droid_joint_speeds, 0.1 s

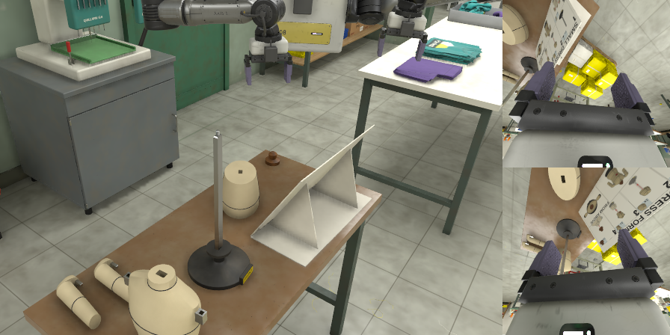R joints 94 32 -85 106 95 -93 63, 495 -96 446, 3 5 -100, -21 98 4, 94. L joints 126 61 -110 128 110 -87 56, 391 265 500, 3 -3 -100, 13 99 -3, 94. Torso joints 413. Base. Camera 1651 -79 877, -85 -4 -53, -6 100 3

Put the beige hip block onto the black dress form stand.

[-0.25, 0.65, 0.00, 0.54, -0.25, 0.32, -0.79, 0.00, -0.37, -0.41, -0.05, 0.15, -0.38, 0.54, 0.10, 0.00, -0.003, 0.000, 0.000, 0.00]
